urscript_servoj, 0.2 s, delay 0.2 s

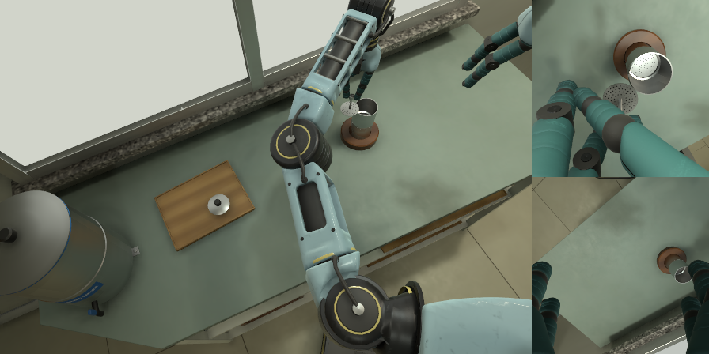R joints 131 -12 -101 32 129 -113 -42, 475 37 421, 0 0 -100, 0 100 0, 112, tips 19 -66 131, 19 66 131, -19 66 131, -19 -66 131. L joints 90 31 -68 54 -103 108 -74, 602 276 215, -1 0 -100, -9 -100 0, 1, tips 19 -30 122, 19 -47 139, -19 -14 140, -19 13 140. Torso joints 652. Base. Camera 22 300 864, 41 19 -89, 22 -97 -10
servoj([2.2822, -0.2091, -1.7655, 0.5594, 2.2450, -1.9734, -0.7293]) # right
rq_move(0) # right
set_thumb([0.019, -0.066, 0.131]) # right
set_index([0.019, 0.066, 0.131]) # right
set_middle([-0.019, 0.066, 0.131]) # right
set_ring([-0.019, -0.066, 0.131]) # right
servoj([1.5735, 0.5407, -1.1913, 0.9463, -1.7982, 1.8843, -1.2860]) # left
rq_move(254) # left
set_thumb([0.019, -0.030, 0.122]) # left
set_index([0.019, -0.047, 0.139]) # left
set_middle([-0.019, -0.014, 0.140]) # left
set_ring([-0.019, 0.013, 0.140]) # left
set_torso([0.652])
set_base([0.000, 0.000, 0.0000])

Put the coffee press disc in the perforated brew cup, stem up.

servoj([2.2830, -0.2162, -1.7653, 0.5475, 2.2449, -1.9784, -0.7324]) # right
servoj([1.6160, 0.3416, -1.2157, 0.7020, -1.8359, 1.8368, -1.3265]) # left
rq_move(255) # left
set_thumb([0.019, -0.035, 0.117]) # left
set_index([0.019, -0.042, 0.140]) # left
set_middle([-0.019, -0.010, 0.140]) # left
set_ring([-0.019, 0.009, 0.140]) # left
set_torso([0.651])
set_base([0.000, 0.000, -0.0001])
